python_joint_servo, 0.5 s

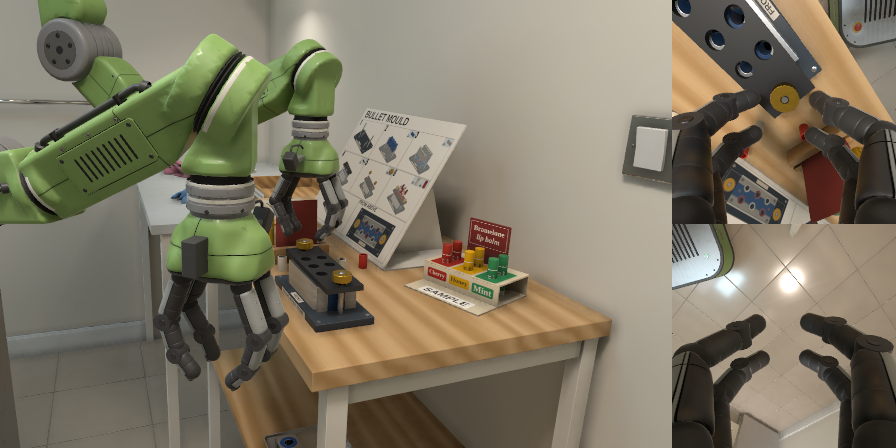R joints 11 19 -5 103 109 161 110, 494 -275 74, 0 0 -100, 98 -21 0, 28, tips 18 -22 147, 18 22 147, -18 22 147, -18 -22 147. L joints -8 4 31 81 114 155 109, 506 136 95, 1 0 -100, -97 23 0, 40, tips 18 28 147, 18 -28 147, -18 -28 147, -18 28 147. Torso joints 826. Base. Camera 649 -741 346, -11 96 -26, 99 12 4
right.servo_j([0.185, 0.337, -0.091, 1.800, 1.898, 2.803, 1.927])
right.gripper.move(0.028)
right.move_thumb(0.018, -0.022, 0.147)
right.move_index(0.018, 0.022, 0.147)
right.move_middle(-0.018, 0.022, 0.147)
right.move_ring(-0.018, -0.022, 0.147)
left.servo_j([-0.143, 0.066, 0.542, 1.415, 1.984, 2.708, 1.898])
left.gripper.move(0.040)
left.move_thumb(0.018, 0.028, 0.147)
left.move_index(0.018, -0.028, 0.147)
left.move_middle(-0.018, -0.028, 0.147)
left.move_ring(-0.018, 0.028, 0.147)
torso.move(0.826)
base.move(0.000, 0.000, 0.000)

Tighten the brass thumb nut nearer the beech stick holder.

right.servo_j([0.185, 0.337, -0.090, 1.800, 1.897, 2.804, 1.927])
right.move_index(0.018, 0.022, 0.146)
left.servo_j([-0.129, 0.099, 0.419, 1.484, 2.028, 2.656, 2.174])
left.gripper.move(0.041)
left.move_index(0.018, -0.028, 0.146)
